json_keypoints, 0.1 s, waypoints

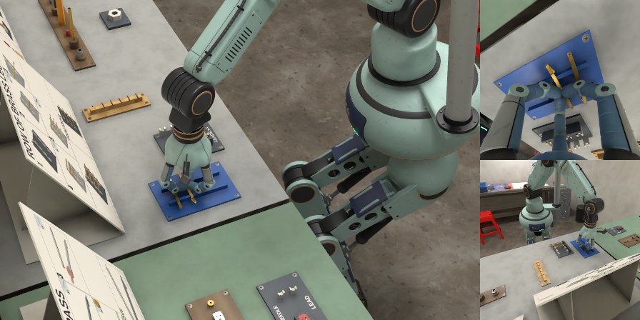R 476 280 813, 1 0 -100, 75 -67 1, 1, tips 0 -6 132, 9 6 132, -7 4 132. Camera 615 1378 2005, -15 -69 -71, -98 18 4
{"arm": {"points": [474.7, 280.8, 932.7, 467.7, 287.2, 812.6, 483.3, 273.3, 812.8], "thumb": [0.0, -6.0, 132.3], "index": [9.5, 6.4, 131.8], "middle": [-7.0, 3.7, 131.8]}}

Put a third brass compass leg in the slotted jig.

{"arm": {"points": [474.6, 278.0, 949.4, 466.9, 283.7, 829.3, 483.4, 270.9, 829.5], "thumb": [0.0, -2.8, 130.3], "index": [5.5, 3.2, 129.1], "middle": [-3.4, 1.9, 129.3]}}
